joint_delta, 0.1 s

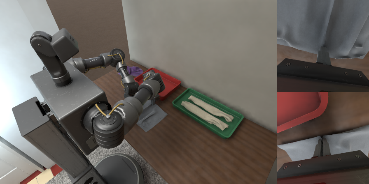R joints 79 -13 -124 47 -59 13 -16, 570 8 842, 0 0 -100, -12 -99 0, 4. L joints 83 -3 -125 103 -57 -15 8, 373 28 841, 0 0 -100, -12 -99 0, 0. Torso joints 834. Base. Camera -21 -563 1755, 45 57 -68, 72 -68 -9

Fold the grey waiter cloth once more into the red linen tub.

R515509512525490495507502 L514502510516491508512500 B500500500
